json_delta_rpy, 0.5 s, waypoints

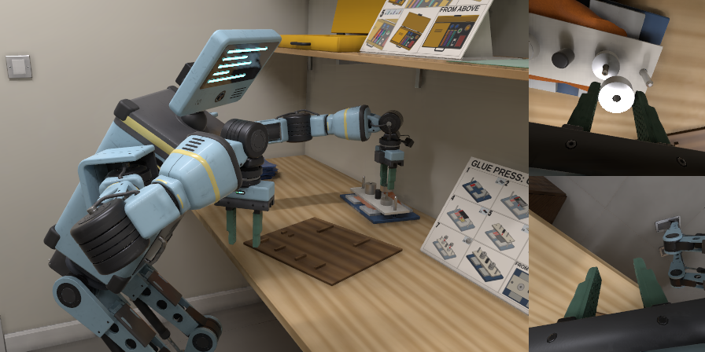R 362 -334 201, -1 -1 -100, -100 8 1, 40. L 669 400 116, 1 -1 -100, 45 -89 1, 39. Base. Camera 591 -1255 613, -19 94 -28, 98 20 0

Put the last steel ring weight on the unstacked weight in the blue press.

{"right": {"position": {"x": -0.1, "y": -0.3, "z": -0.1}}, "left": {"position": {"x": 4.9, "y": 22.3, "z": -3.2}, "rotation": {"roll": 0.6, "pitch": -0.1, "yaw": 0.0}, "grip": 0.27}, "base": {"forward": -0.2, "left": 0.1, "turn_left": 0.0}}
